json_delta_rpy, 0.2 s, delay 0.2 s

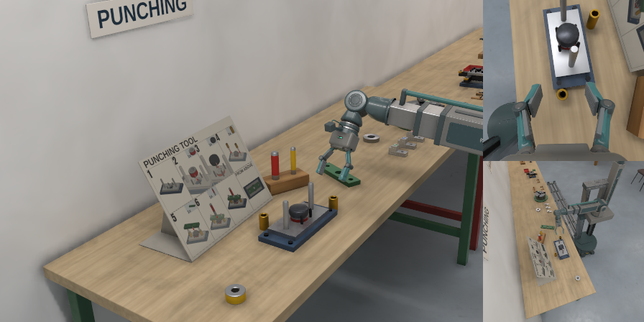R 237 -576 982, 59 -7 -80, -12 -99 0, 69. Base. Camera 1608 158 1686, -73 -57 -39, -60 80 -6

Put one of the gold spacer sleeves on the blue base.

{"arm": {"position": {"x": -0.5, "y": 0.9, "z": -7.4}, "rotation": {"roll": 0.0, "pitch": -0.5, "yaw": 0.3}}}
